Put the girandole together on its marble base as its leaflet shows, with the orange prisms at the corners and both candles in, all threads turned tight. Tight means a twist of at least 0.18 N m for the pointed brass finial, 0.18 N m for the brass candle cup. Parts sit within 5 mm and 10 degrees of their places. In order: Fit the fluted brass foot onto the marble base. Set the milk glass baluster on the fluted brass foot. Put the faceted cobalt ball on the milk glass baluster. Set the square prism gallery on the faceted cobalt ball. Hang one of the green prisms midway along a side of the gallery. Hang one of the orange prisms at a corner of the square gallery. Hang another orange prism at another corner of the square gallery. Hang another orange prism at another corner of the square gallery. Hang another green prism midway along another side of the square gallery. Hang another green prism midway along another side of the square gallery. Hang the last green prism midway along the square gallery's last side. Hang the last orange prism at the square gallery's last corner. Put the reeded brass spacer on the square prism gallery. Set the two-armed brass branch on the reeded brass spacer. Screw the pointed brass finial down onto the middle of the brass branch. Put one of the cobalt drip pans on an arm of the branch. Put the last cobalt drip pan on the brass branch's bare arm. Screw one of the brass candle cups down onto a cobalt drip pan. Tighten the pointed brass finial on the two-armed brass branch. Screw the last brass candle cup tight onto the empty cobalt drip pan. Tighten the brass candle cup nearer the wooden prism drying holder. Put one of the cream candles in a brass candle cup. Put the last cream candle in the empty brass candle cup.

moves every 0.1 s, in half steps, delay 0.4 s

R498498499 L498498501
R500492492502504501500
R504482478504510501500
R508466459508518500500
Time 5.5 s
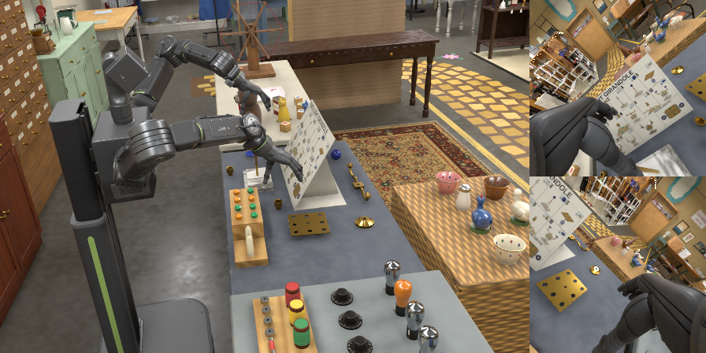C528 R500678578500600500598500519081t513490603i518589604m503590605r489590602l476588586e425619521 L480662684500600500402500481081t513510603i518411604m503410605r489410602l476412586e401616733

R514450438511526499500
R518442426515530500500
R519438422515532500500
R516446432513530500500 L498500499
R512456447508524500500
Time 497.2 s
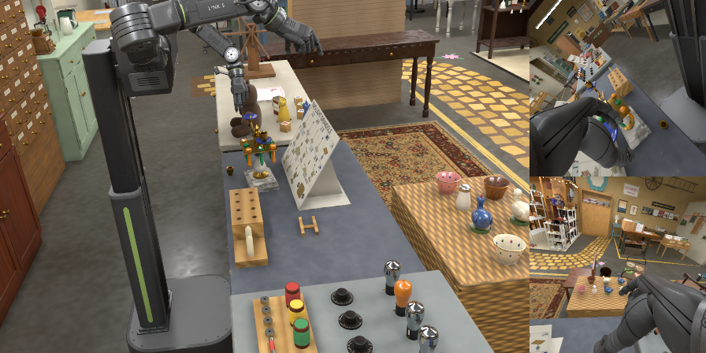C528 R520588587517587545594500465053t512495604i512584605m505537562r492534555l482533550e421558544 L459678737499600503478497598040t513487604i520434605m506435605r492466555l482467550e407593795

L472614454492474498500
L483632472
L489642486
L492638493
L495628496501498498500
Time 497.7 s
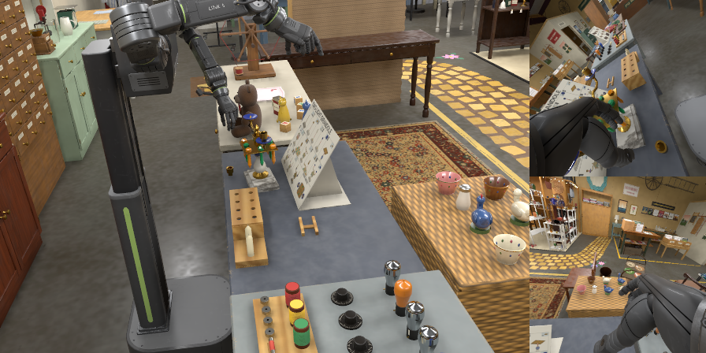C528 R520588586517587545594500465053t512495604i512584605m505537562r492534555l482533550e421557544 L449693722499600501446498584040t513487604i520434605m506435605r492466555l482467550e408602794

L494602498
L496576499
L496544501
L498522501
hold
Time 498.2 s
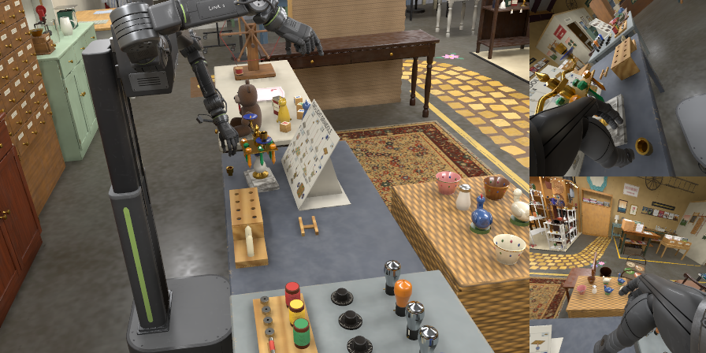C528 R520588587517587545594500465053t512495604i512584605m505537562r492534555l482533550e421558544 L448719719500600499442501582040t513487604i520434605m506434605r492466555l482467550e412621787

hold
hold
hold
hold
hold
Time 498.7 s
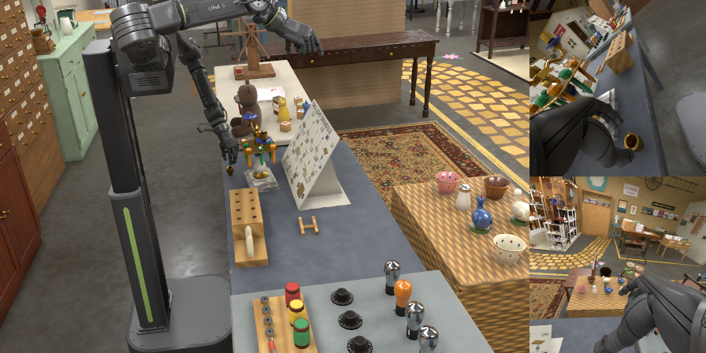C528 R520588586517587545594500465053t512495604i512584605m505537562r492534555l482533550e421558544 L447727719500600500442500581040t513487604i520434605m506434605r492466555l482467550e411629783

L500498500
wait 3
L498520499
L499542498
L499554498
L498552499
L498536499
hold
hold
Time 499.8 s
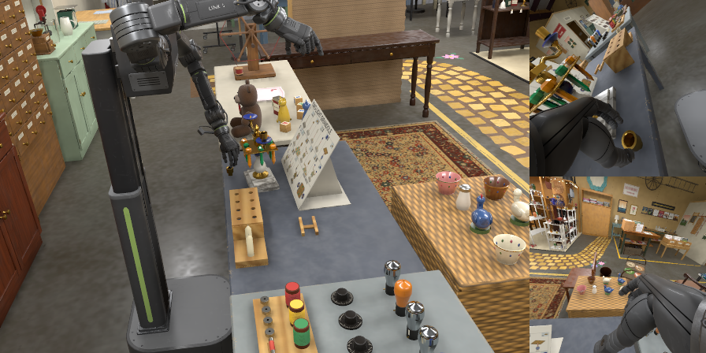C528 R520588586517587545594500465053t512495604i512584605m505537562r492534555l482533550e421558544 L448731719500600500442500581040t513487604i520434605m506434605r492466555l482467550e411630782

hold
hold
Lt500497500i500503500m500502500
Lt500495500i500505500m500505500
Lt500495500i500505500
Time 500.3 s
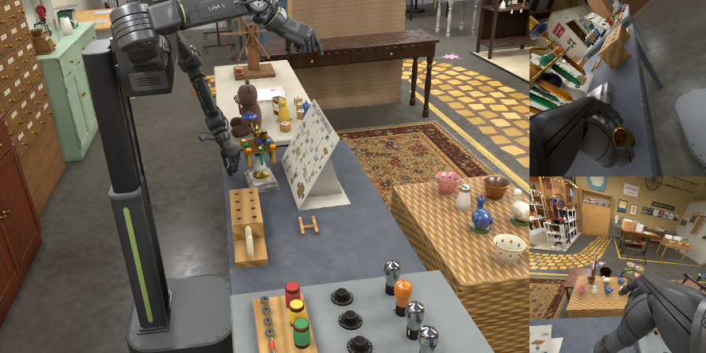C528 R520588586517587545594500465053t512495604i512584605m505537562r492534555l482533550e421557544 L448737719500600500442500581040t513487604i520434605m506434605r492466555l482467550e411635779

Lt500495500i500505500m500505500
Lt500496500i500505500m500505500
Lt500496500i500505500
Lt500498500i500505500m500505500
Lt500496499i500502499m499501499
L498500501t501487497i499505498m499505498r500500498l500500499
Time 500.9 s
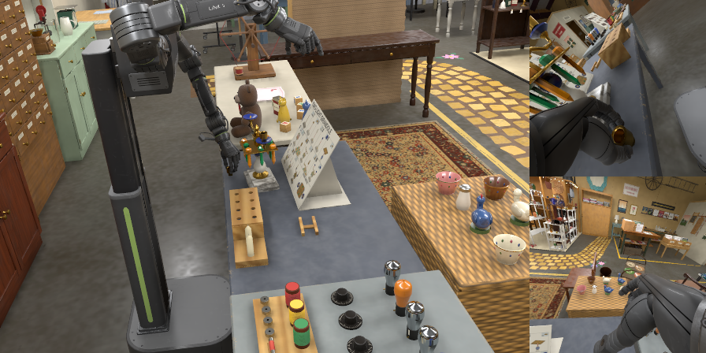C528 R520588586517587545594500465053t512495604i512584605m505537562r492534555l482533550e421558544 L448737719500600500442500581028t513481605i520441605m506440605r492466555l482467550e411635779

Lt502479494i499508498m499508497l500500498
L498496501t502477492i498510497m500510496r500500497l501500498
L498478499i498512497m500511496l501500498
L500456500t501479493r500500498l501499498
L500426500r500500498
L498400501r500500498l500500498
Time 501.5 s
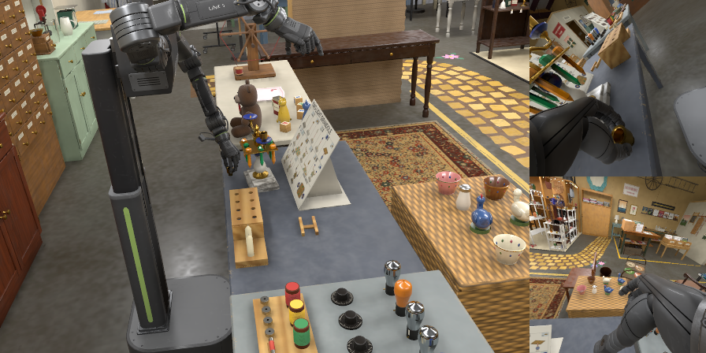C528 R520588586517587545594500465053t512495604i512584605m505537562r492534555l482533550e421558544 L447737719500600500442500581023t513478604i520444605m505443605r492466554l482467549e410635779

L498380501
L496368501r500500498l500500498e507406546
L498362501
L499358502
L507360504499498502500r500499498l500499499
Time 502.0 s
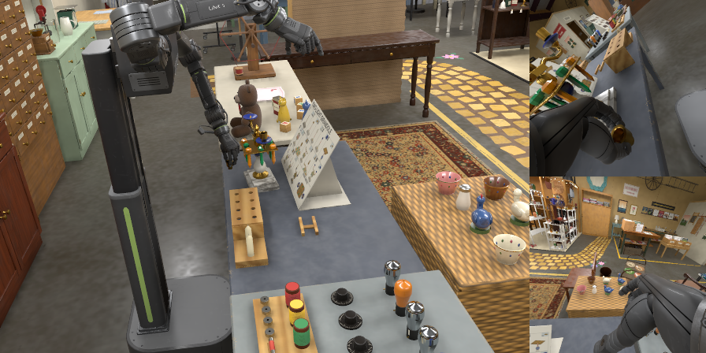C528 R520588586517587545594500465053t512495604i512584605m505537562r492534555l482533550e421558544 L448727719501600500442500581022t513478604i520444605m505443605r492466551l483466546e411629783

L516362509499494502500
L533368516499488502500
L551376524500484500500
L571390534498478499500
L589404539498474499500
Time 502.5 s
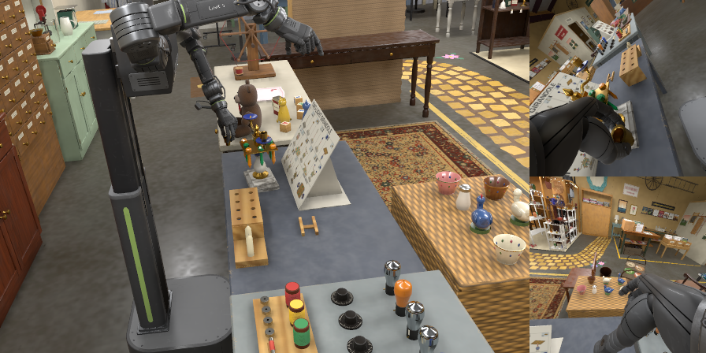C528 R520588587517587545594500465053t512495604i512584605m505537562r492534555l482533550e421558544 L448703719501600500442500581022t513478604i520444605m505443605r492466549l482466544e410610792

L594422542498470499500r499499499l500499499
L590438541500472500500
L566472532500478500500
L540502518
L518514510
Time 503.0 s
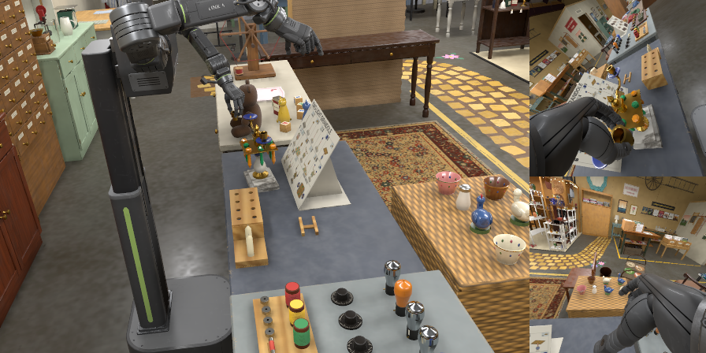C528 R520588586517587545594500465053t512495604i512584605m505537562r492534555l482533550e421558544 L459676725500600500432500574022t513478604i520444605m505443605r492465548l482466544e404598795

L505512504
hold
hold
hold
L499512498
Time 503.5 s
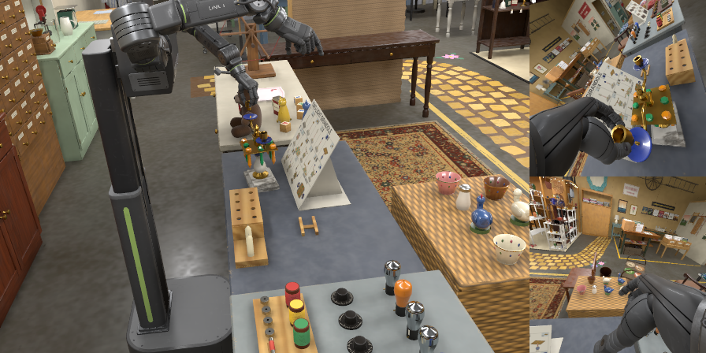C528 R520588587517587545594500465053t512495604i512584605m505537562r492534555l482533550e421558544 L472671730500600500423500564022t513478604i520444605m505443605r491464547l482465543e407597795

L499524496
L497530495
L497528497
L497524497
L496520499
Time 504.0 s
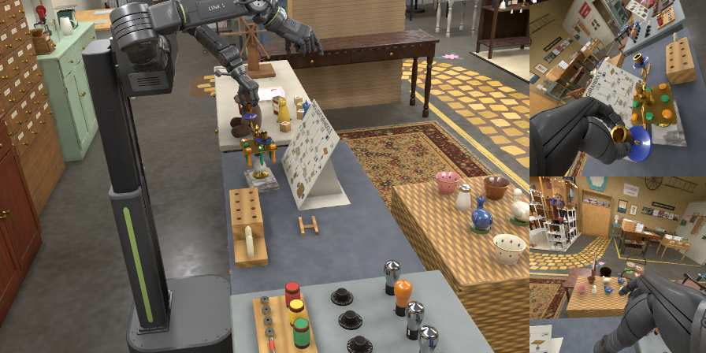C528 R520588587517587545594500465053t512495604i512584605m505537562r492534555l482533550e421558544 L472673730500600500423500564022t513478604i520444605m505443605r491464547l482465543e408597794

L498512499
L498506499
hold
hold
hold
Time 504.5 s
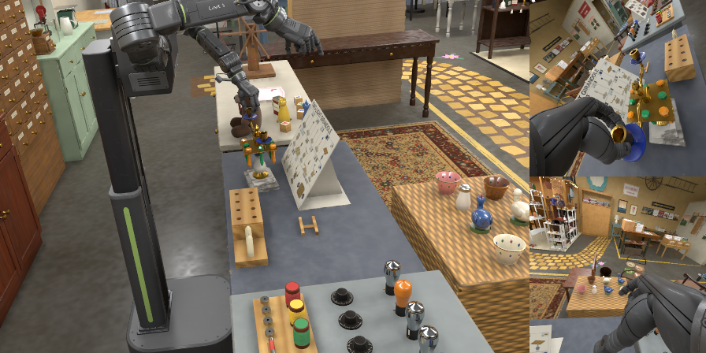C528 R520588587517587545594500465053t512495604i512584605m505537562r492534555l482533550e421558544 L472678730500600500423500564022t513478604i520444605m505443605r491464547l482465543e410600794

L498502501500522500500
L498502501500546500500
L498502501502572501500
L498502501500588500500
L498502501500602500500e551496490
L498502501498618499500
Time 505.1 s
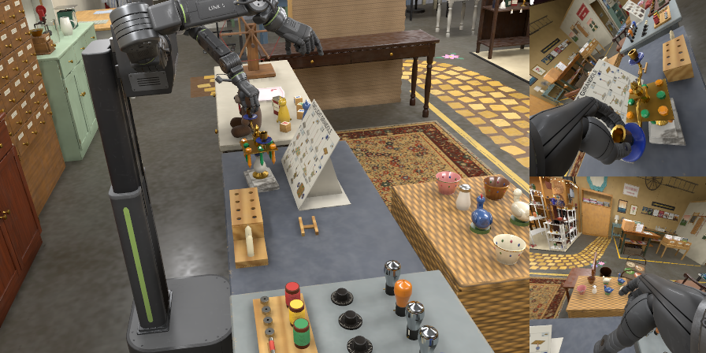C528 R520588587517587545594500465053t512495604i512584605m505537562r492534555l482533550e421558544 L472678730500600500427500568022t513478604i520444605m505443605r491464547l482465543e410600794

L499500502496632499500
L499500502496642501500t500479493i499512496r500499500
L500500500496646501500
L498500499498646501500e608518446
L498500499499646502500e616492439
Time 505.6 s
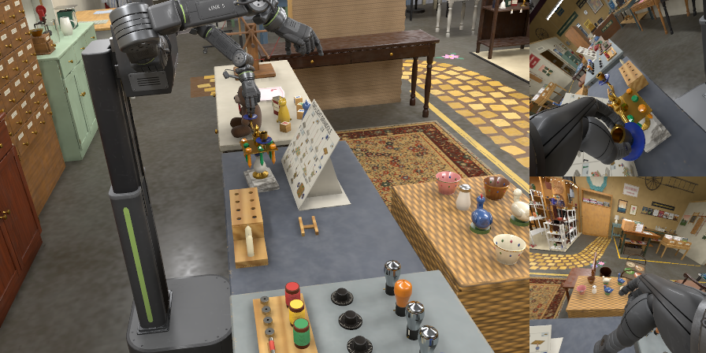C528 R520588586517587545594500465053t512495604i512584605m505537562r492534555l482533550e421557544 L472679730500600502482498598022t513478604i520444605m505443605r491464547l482465543e417599792

L499500498499648502500e624462428
L501500498502648501500e630434413
L500498500502648501500e625418402
L500498500504646501500i498510497m500508498e609422399
L499498502504646501500e591430398
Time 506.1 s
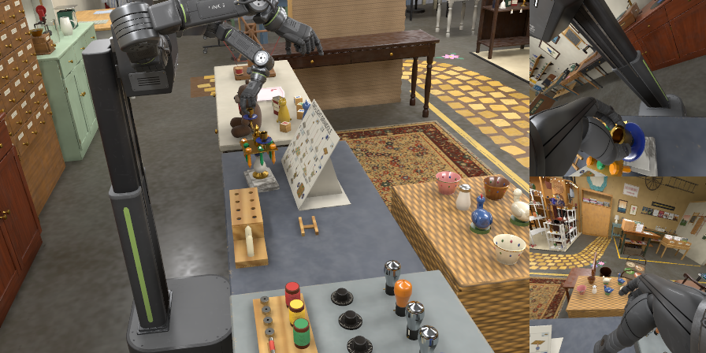C528 R520588587517588545594500465053t512495604i512584605m505537562r492534555l482533550e421557544 L472679730501600499572500569022t512479604i520445605m505444604r491464547l482465543e436602785

L500498500504646501500e575440401
L500498500502648501500e561444406
L500498500502644501500
L498498499502630501500e531462438
L498498499502606501500
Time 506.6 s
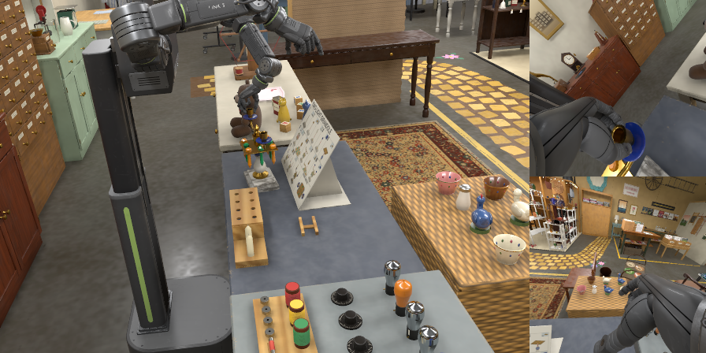C528 R520588587517587545594500465053t512495604i512584605m505537562r492534555l482533550e421557544 L473679730501600499597499477022t513479604i520445605m505444605r491464547l482465543e458589768

L498498499502568501500
Lm500510496
hold
hold
hold
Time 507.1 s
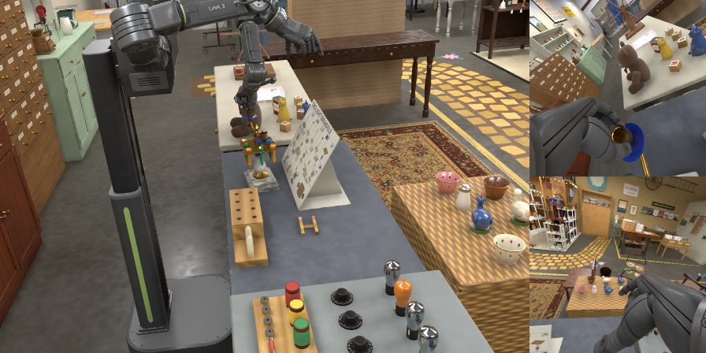C528 R520588586517587545594500465053t512495604i512584605m505537562r492534555l482533550e421558544 L473679730500600500544500410022t512478604i520445605m505443605r491464547l482465543e467580754

L496500499500498500500t501481494m500510497
L496500499500494500500t500491498i499505499m500504499
L498500499498486499500t500501500i500499500m499500500
L498500501498472499500m500499500
L498500501498434499500t500502500i500499500m500499500e492514519
L496500501500394500500t500502500i500498500m500498500
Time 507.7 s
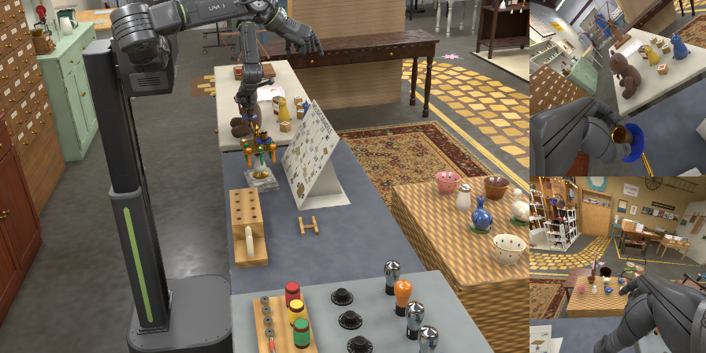C528 R520588586517587545594500465053t512495604i512584605m505537562r492534555l482533550e421558544 L473678730500600500536500407022t512478604i520444605m506443605r491464547l482465543e468579752

L498500501500364500500t500504500i500496500m500496500e475524549
L498500501499350502500t500505500i499495500m500495500r500501504l500502502
L497498503499344502500t501503500m500497500r500501503l500501502e457524567
L497498503498342501500r500502505l500501504
L498498501498342499500r500500503e425532592
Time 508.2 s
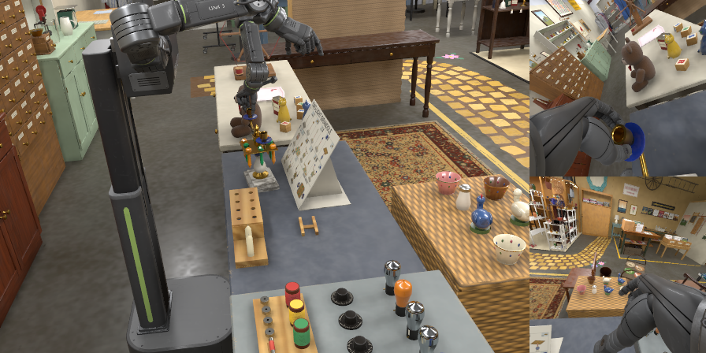C528 R520588586517587545594500465053t512495604i512584605m505537562r492534555l482533550e421558544 L473679730500600500562500422027t512481604i521441606m506440606r491464547l482465543e466580755

Re506498502 L498498499498340499500r500499503l501502503e400554606
L498500501499340502500r500500502l501501503e376564609
L498498506499340502500r500500502
L498498508500340500500
L498498506498342499500r500501501l500500501
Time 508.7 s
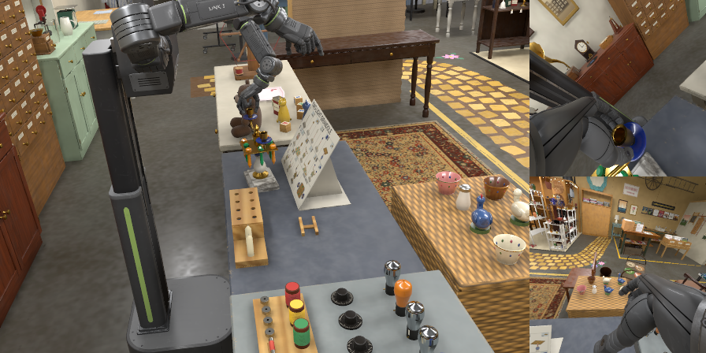C528 R520588586517587545594500465053t512495604i512584605m505537562r492534555l482533550e421558544 L473679729501600500599499515035t513485604i520437606m505436606r491466552l481466546e457586769

L498498501498346499500
L498498501499350498500e391502543
L498496499497362497500r500500501e407504531
L497494497495378496500e419520520
L498494493495390496500
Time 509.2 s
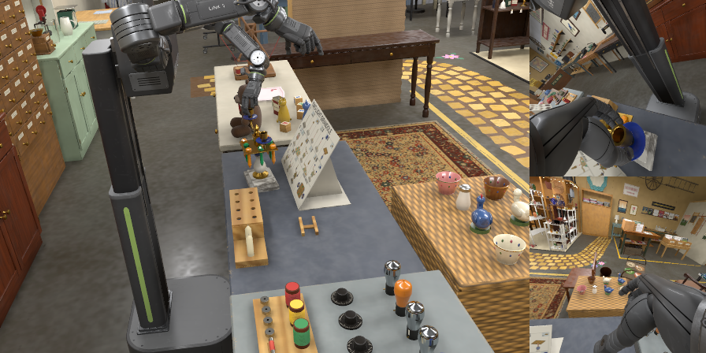C528 R520588587517587545594500465053t512495604i512584605m505537562r492534555l482533550e421558544 L473679730500600502532499595036t513485604i520437606m505436606r491465555l482467549e434594787

L498494493495396496500e445532509
L499494496497398495500
L501492496498418493500
L504492499498448493500
hold
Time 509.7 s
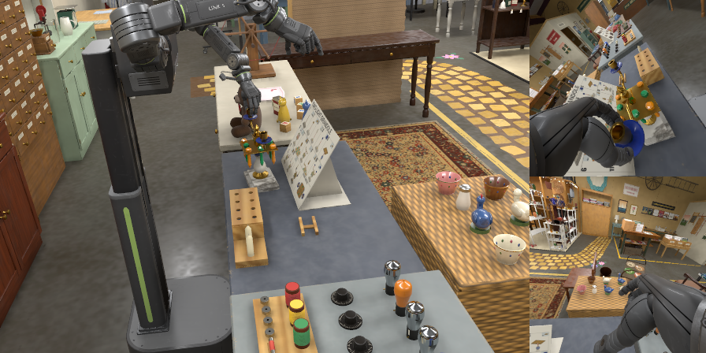C528 R520588587517587545594500465053t512495604i512584605m505537562r492534555l482533550e421558544 L472679731498600502443497582036t513485604i520437606m505436606r491466556l482467550e416596793

hold
L498498499501498498500
hold
hold
Lt500499500i500502500m500502500
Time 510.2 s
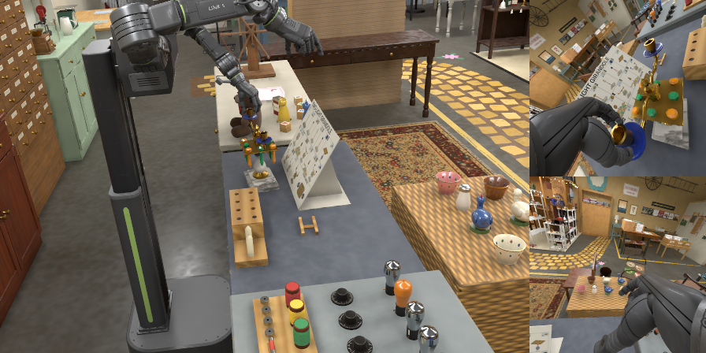C528 R520588586517587545594500465053t512495604i512584605m505537562r492534555l482533550e421558544 L473679730499600500411499546036t513485604i520437606m505436606r491466556l482467550e411600794

Lt500494500i500507500m500507500
Lt500489500i500511500m500511500
Lt500494499i500503499m500503499r500500499
Lt501485496i499507498m500506497r500500498l500500498
Lt503474490i498512495m499511494l501500498
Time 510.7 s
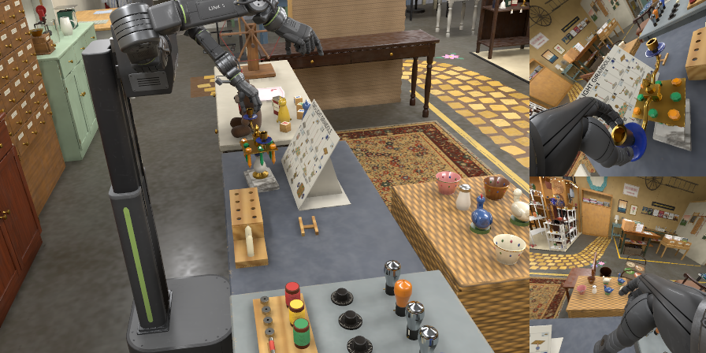C528 R520588587517587545594500465053t512495604i512584605m505537562r492534555l482533550e421558544 L473678730500600500411500545034t513484604i520438606m505437606r491466556l482467550e411600794

Lt503471488i498514495m499513494r500500498
Lt503471488i498515495m499514494r500500498l501499498
L498498499t503472489r500500498
L498498499500516500500r500500498l500500498
L498500499500538500500m500513495r500500498l500500498
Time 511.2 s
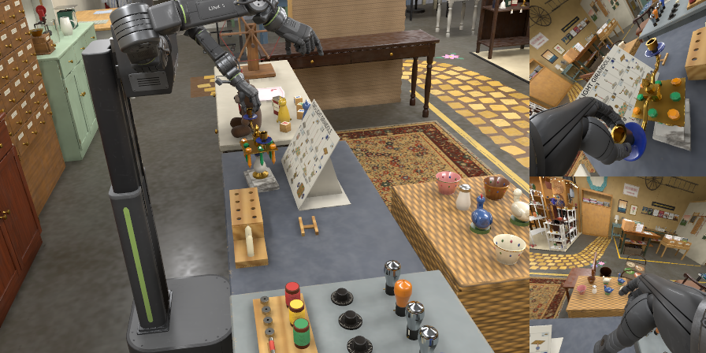C528 R520588587517587545594500465053t512495604i512584605m505537562r492534555l482533550e421558544 L473679730500600500411500545022t513478604i520443605m505443604r492466554l482467548e411600794

L498500499500562500500
L498500499500580500500r500500498l500500498
L498498499500592500500e535480496
L500498500499600498500r500499498l500499498
L500498500499610498500
L499498498496620499500
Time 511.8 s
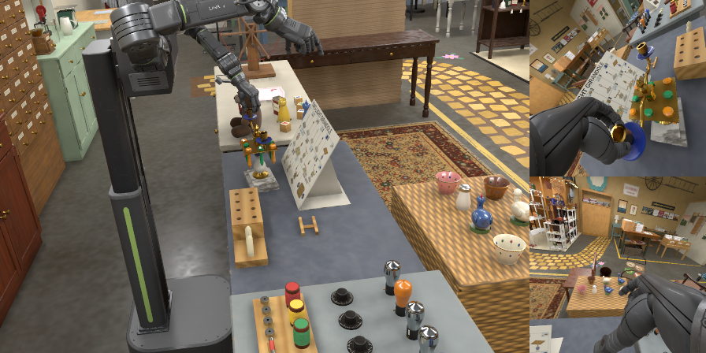C528 R520588587517587545594500465053t512495604i512584605m505537562r492534555l482533550e421558544 L472679730499600500419499559021t513477604i519443605m504444604r492466551l482467545e411599794

L499498498496634499500t502472489i499516495r500499499l500499499e586510471
L499498498496646501500
L497498495496652501500e613512448
L497498495498656501500e616508439
L495498494499656502500e619494429
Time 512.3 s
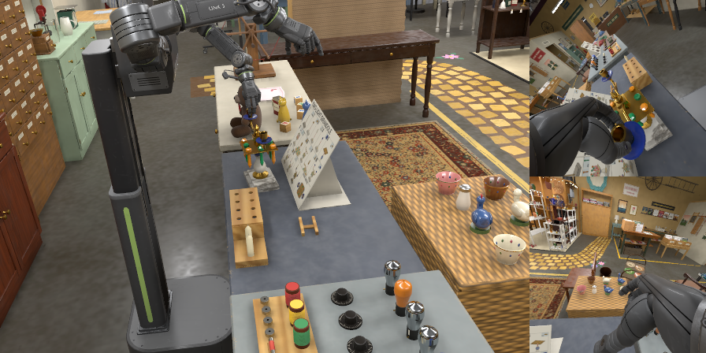C528 R520588586517587545594500465053t512495604i512584605m505537562r492534555l482533550e421558544 L473679730500600502475498597021t514477604i519443605m504444604r492465548l482466543e419597792

L495498496502656501500e625468416
L497498497502656501500e622446407
L496498499504658501500t501470488i497513496m500510496r500499499e616434397
L496498499504658501500e601432392
L496498501504658501500e582440399
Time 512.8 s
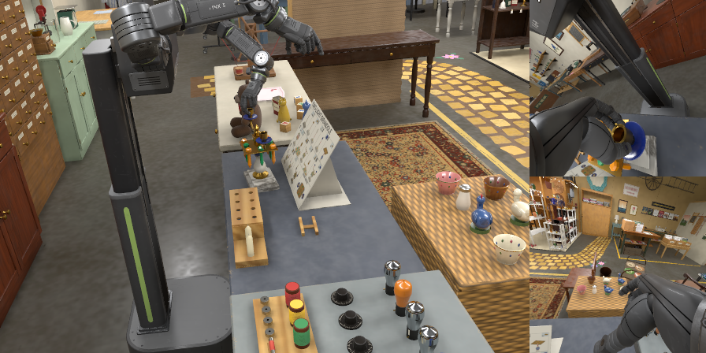C528 R520588587517588545594500465053t512495604i512584605m505537562r492534555l482533550e421558544 L473679730501600499569500572021t513478604i521444605m504445604r492464548l482465542e439599783

L496498501504656501500e566436403
L496498501504652501500e555444408
L496498501504638499500t500471488i498515495
L496498501502616499500
L496498501502578501500
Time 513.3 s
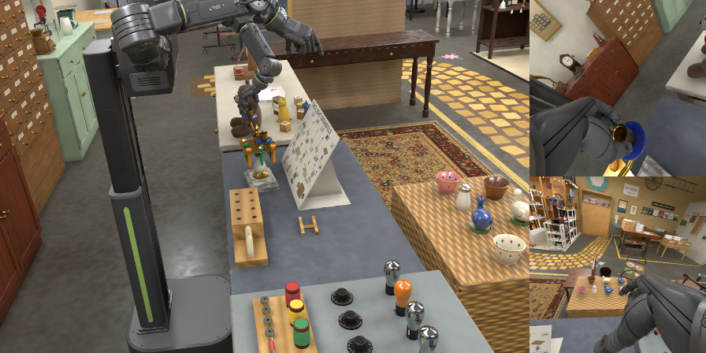C528 R520588587517588545594500465053t512495604i512584605m505537562r492534555l482533550e421558544 L473679729501600498599499484021t514478604i520444605m504445604r492464547l482465542e460587765

hold
hold
hold
Lt499472488i497516495m501512496
hold
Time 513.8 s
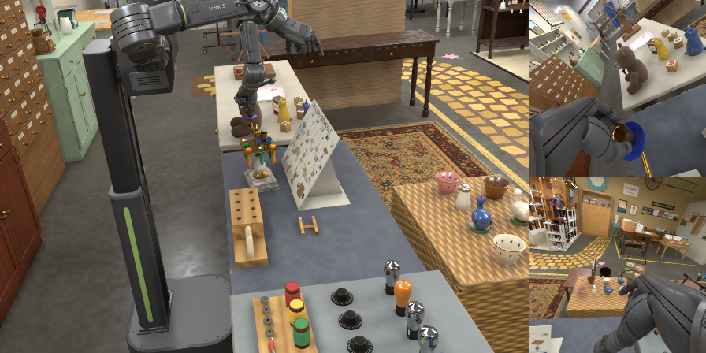C528 R520588586517587545594500465053t512495604i512584605m505537562r492534555l482533550e421558544 L472679729500600499542499409021t514477604i520443605m504444605r492463547l482465542e467579753

Lt499479493i498511497m500509497
L496500501501498498500t500494499i500504499m499503499
L496500501501492498500t501501500i501500500m499500499
L496500501501484498500t501501500i500499500m499499500
L496500501501470498500t501501500i500498500m500498500
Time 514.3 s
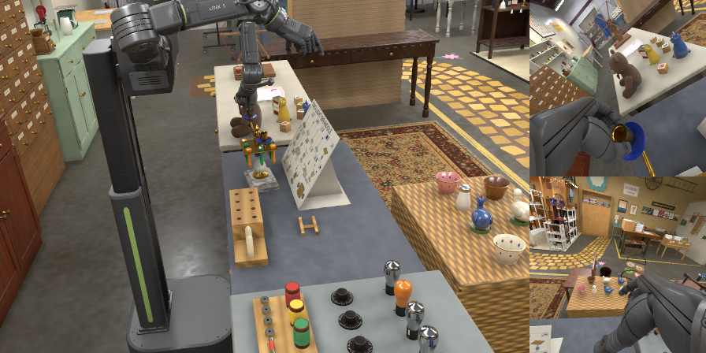C528 R520588586517587545594500465053t512495604i512584605m505537562r492534555l482533550e421558544 L472679730499600500535500406021t513477604i520443605m505444605r492463547l482465542e468578752

L498500501500430500500t500502500i500498500m500498500e492516519
L499500502498390499500t500506500i500495500m500495500r500500501l500500501
L499500502498362499500t500506500i499496500m500496500r500502504l501502502e475528549
L499500502498348499500t499504500i499498500m501497500r500503504l500501504
L499500502500344500500t499501500r500501503l500502505e457522567
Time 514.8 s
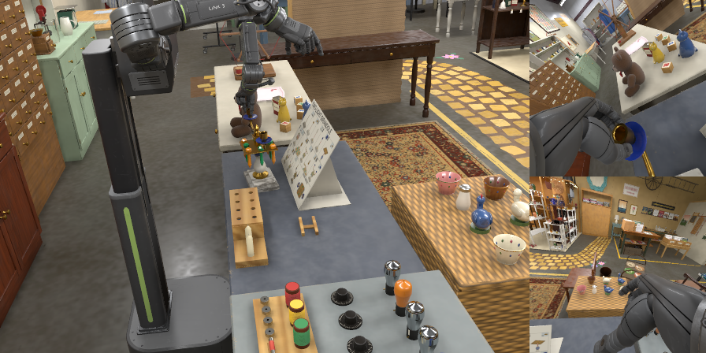C528 R520588586517587545594500465053t512495604i512584605m505537562r492534555l482533550e421558544 L472679729500600500542500409026t514480605i521441606m504442605r492463547l482465542e468579752

L500498500500342500500t499499500m501499500r500500502l500501504
L500498500499342502500t500499500r500500502l501501503e422542596
Re504502501 L499498502498340501500e397558607
L499500504498340501500r500500502l500500502e378564608
L500498508498340499500l500500501
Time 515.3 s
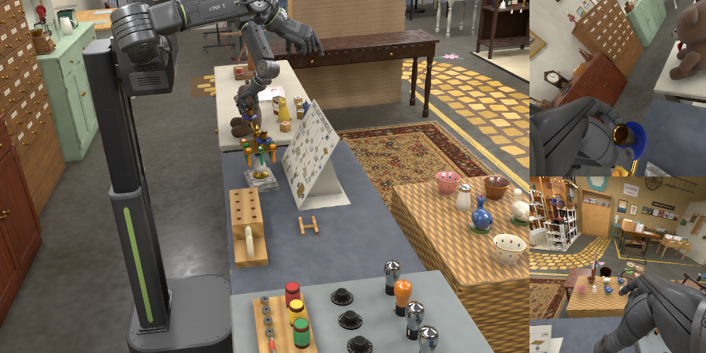C528 R520588586517587545594500465053t512495604i512584605m505537562r492534555l482533550e421558544 L472679729501600500597499474036t513486605i520437606m505438605r492466551l482466546e462584762

L499498510500340500500r500500502
L498498506500340500500
L497498503498344499500e377512555
L498498501498350499500r500500501
L496496501497364497500e408510529
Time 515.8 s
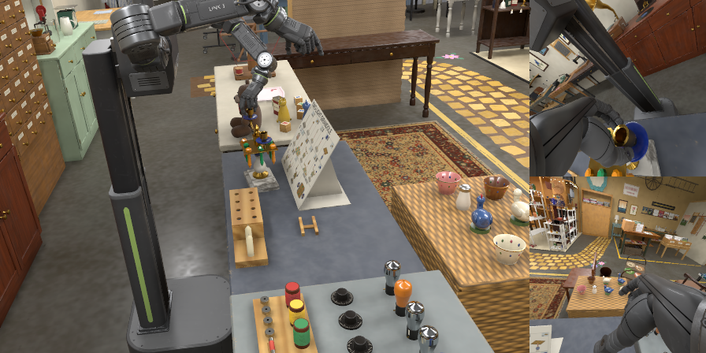C528 R520588586517587545594500465053t512495604i512584605m505537562r492534555l482533550e421558544 L473679729500600500568500574035t513485605i520437606m505437605r492466554l482467550e443593781

L497494497495380496500e421516520
L495494494495392496500
L498494493495396496500e445532509
L499494496497398495500
L503494497498420493500
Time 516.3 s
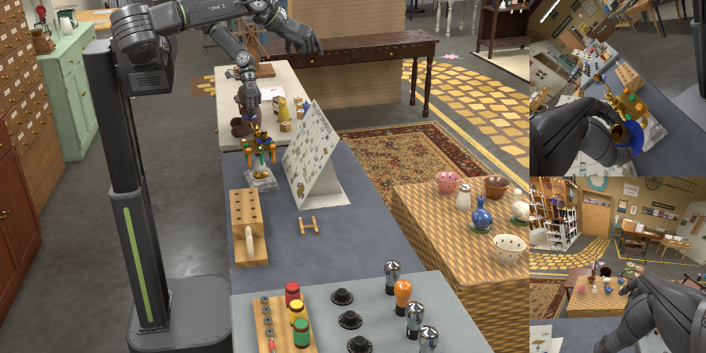C528 R520588587517587545594500465053t512495604i512584605m505537562r492534555l482533550e421558544 L473680731499600503470497595035t513485605i520437606m505437605r492466555l482467550e421594792

L504492499
hold
hold
hold
hold
